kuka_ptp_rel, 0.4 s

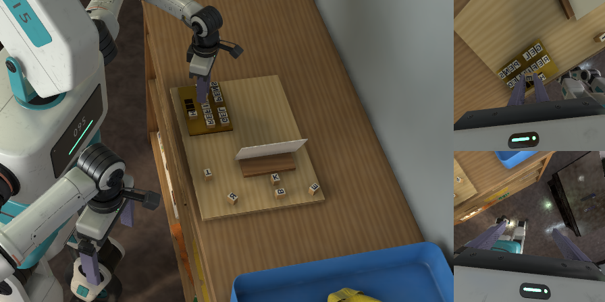R joints 137 50 -100 119 -51 98 -111, 316 -197 310, 0 0 -100, 0 -100 0, 128. L joints 114 112 -112 132 -97 96 28, 247 446 80, 0 0 -100, 12 -99 0, 21. Torso joints 395. Base. Camera 706 -800 1507, -18 60 -78, 93 37 7

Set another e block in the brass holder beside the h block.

R: PTP_REL {A1 0.04, A2 -0.02, A3 0.03, A4 -0.07, A5 0.05, A6 0.06, A7 -0.01}
L: PTP_REL {A1 -1.88, A2 2.09, A3 0.51, A4 4.39, A5 -0.51, A6 -0.26, A7 -37.68}
L: GRIP(0.0)
